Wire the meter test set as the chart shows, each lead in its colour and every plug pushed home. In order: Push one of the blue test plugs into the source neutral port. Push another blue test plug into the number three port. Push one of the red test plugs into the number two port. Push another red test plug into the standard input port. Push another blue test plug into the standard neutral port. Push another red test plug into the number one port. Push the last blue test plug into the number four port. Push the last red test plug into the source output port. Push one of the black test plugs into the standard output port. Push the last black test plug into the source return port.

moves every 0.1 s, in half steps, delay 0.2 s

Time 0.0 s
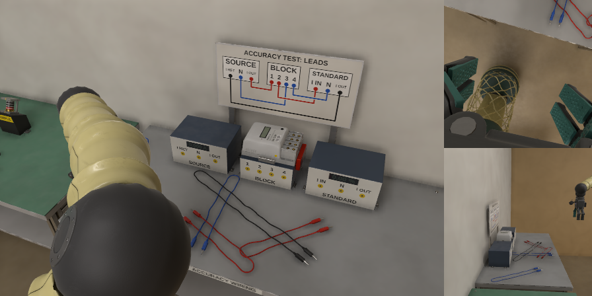C537 R426649410501600500591499459112e477564304

hold
B503500500
B511500500
B521500500
R502504506 B531500499
B541500499
B549500499
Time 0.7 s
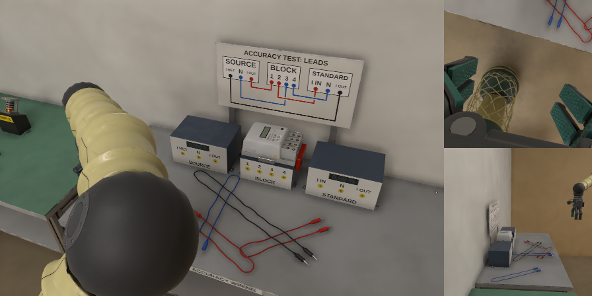C537 R429649415501600501591499459112e479564308

B555500499
B559500499
B563500499
B564500499
B564500499
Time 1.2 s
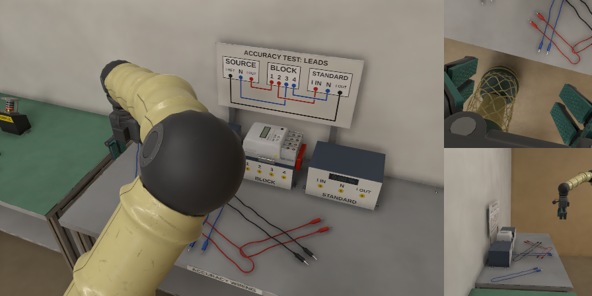C537 R441649442501600500591499459112e490564333

B561500499
B557500499
B551500499
B542500499
B533500499
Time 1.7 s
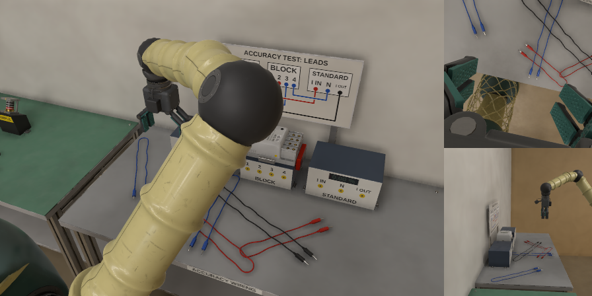C537 R457649474501600500591499459112e506564368

B524500500
B513500500
hold
hold
hold
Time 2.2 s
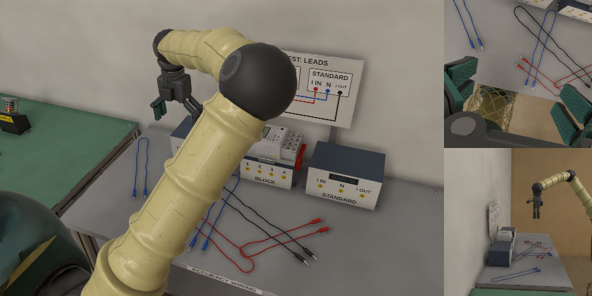C537 R461649484501600500591499459112e511564377

hold
hold
hold
hold
R494506502500490500460
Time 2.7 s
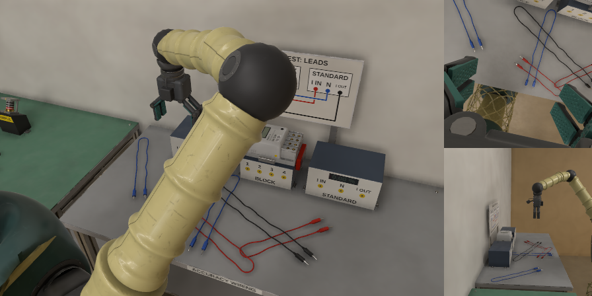C537 R461649484501600500591499459112e510564377

R488516507500478500460
R480528510500462500460
R471538515500444500460e521532539
R466548519500426500460e527544550
R463554521501414502474e527550557
